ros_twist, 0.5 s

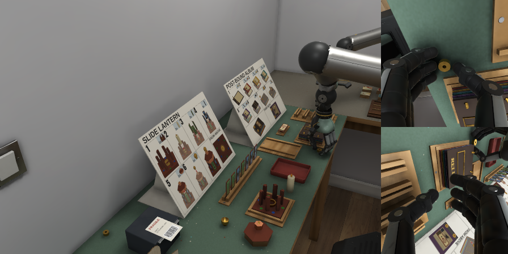R 440 -178 101, 1 71 -71, 1 71 71, 17, tips 0 -18 145, 23 17 146, 0 17 147, -23 17 147. L 390 68 19, -4 1 -100, 95 -32 -4, 23, tips 0 22 145, 23 -19 147, 0 -19 146, -23 -19 146. Base. Camera 213 1349 785, 47 -75 -47, -86 -51 -5

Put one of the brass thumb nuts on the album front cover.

right_twist: {linear: {x: 0.000, y: 0.000, z: 0.000}, angular: {x: 0.00, y: 0.00, z: 0.00}}
right_gripper: {position: 0.018}
right_thumb: {thumb_x: 0.000, thumb_y: 0.000, thumb_z: 0.000}
right_index: {index_x: 0.000, index_y: 0.000, index_z: 0.000}
right_middle: {middle_x: 0.000, middle_y: 0.000, middle_z: 0.000}
right_ring: {ring_x: 0.000, ring_y: 0.000, ring_z: 0.000}
left_twist: {linear: {x: 0.000, y: 0.000, z: 0.000}, angular: {x: 0.00, y: 0.00, z: 0.00}}
left_gripper: {position: 0.002}
left_thumb: {thumb_x: 0.000, thumb_y: -0.009, thumb_z: 0.000}
left_index: {index_x: 0.000, index_y: 0.007, index_z: 0.000}
left_middle: {middle_x: 0.000, middle_y: 0.005, middle_z: 0.000}
left_ring: {ring_x: 0.000, ring_y: 0.006, ring_z: 0.000}
cmd_vel: {linear: {x: 0.000, y: 0.000}, angular: {z: 0.000}}
